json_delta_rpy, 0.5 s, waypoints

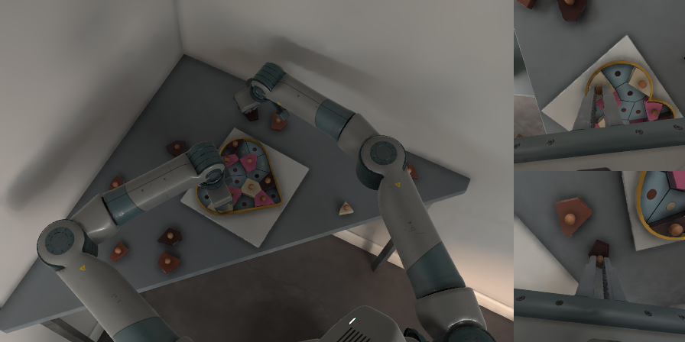R 861 37 30, 33 13 -93, -35 94 0, 13. L 574 162 41, 3 -10 -99, 96 27 0, 13. Base. Camera 7 197 1374, 43 -10 -90, -17 -98 2

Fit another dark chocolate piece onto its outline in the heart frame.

{"right": {"position": {"x": 0.0, "y": 0.0, "z": 4.0}, "rotation": {"roll": -0.3, "pitch": 0.1, "yaw": -0.4}, "grip": 0.08}, "left": {"position": {"x": 0.0, "y": 0.0, "z": 4.0}, "grip": 0.20}, "base": {"forward": 0.0, "left": 0.0, "turn_left": 0.1}}
